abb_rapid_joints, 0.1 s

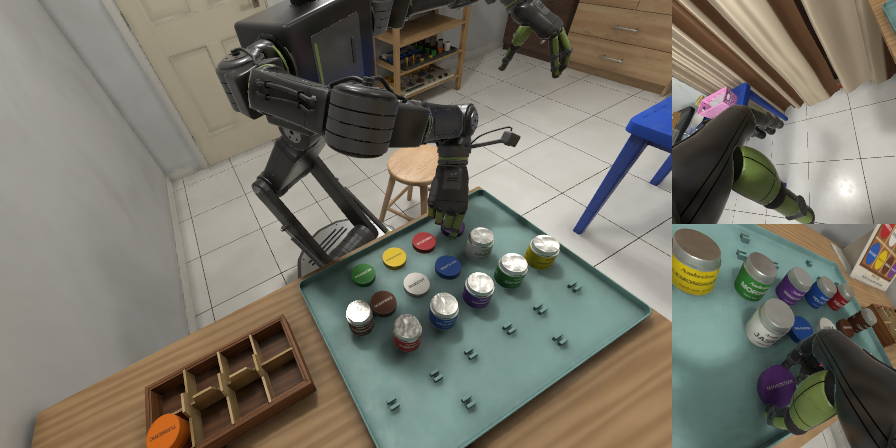R joints 94 11 -118 99 -106 96 -24, 446 -93 19, 0 1 -100, 40 -92 -1, 30, tips 15 16 124, 15 77 125, 6 43 72, -10 40 64, -21 39 58. L joints 71 70 -53 127 66 -86 52, 437 281 208, 0 0 -100, -100 0 0, 96, tips 15 12 123, 21 -106 124, 4 -106 125, -13 -107 122, -28 -104 102. Torso joints 381. Base. Camera 607 -566 570, -52 45 -73, 77 62 -17
T_ROB_R: MoveAbsJ [93.6,11.4,-117.6,98.7,-106.2,96.1,-23.7], vmax, fine, tool0;
T_ROB_R: g_MoveTo 29.7;
T_ROB_R: Set_thumb [15.0,15.6,124.0];
T_ROB_R: Set_index [15.2,77.2,125.4];
T_ROB_R: Set_middle [6.1,43.3,72.4];
T_ROB_R: Set_ring [-9.7,40.2,64.1];
T_ROB_R: Set_little [-21.4,39.3,58.0];
T_ROB_L: MoveAbsJ [70.7,70.4,-53.5,127.2,66.2,-86.0,51.8], vmax, fine, tool0;
T_ROB_L: g_MoveTo 96.0;
T_ROB_L: Set_thumb [15.1,12.0,123.1];
T_ROB_L: Set_index [21.1,-105.7,124.2];
T_ROB_L: Set_middle [4.0,-106.2,125.3];
T_ROB_L: Set_ring [-12.5,-106.9,121.5];
T_ROB_L: Set_little [-28.1,-104.4,102.2];
Set_torso [381.5];
Set_base [0.0,0.0,0.0];

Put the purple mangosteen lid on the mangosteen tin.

T_ROB_R: MoveAbsJ [95.2,12.0,-116.6,99.8,-104.8,97.1,-24.2], vmax, fine, tool0;
T_ROB_R: g_MoveTo 14.7;
T_ROB_R: Set_thumb [16.0,28.6,122.0];
T_ROB_R: Set_index [16.2,65.3,123.4];
T_ROB_R: Set_middle [6.1,43.3,69.3];
T_ROB_R: Set_ring [-9.7,40.2,61.1];
T_ROB_R: Set_little [-20.4,40.4,55.0];
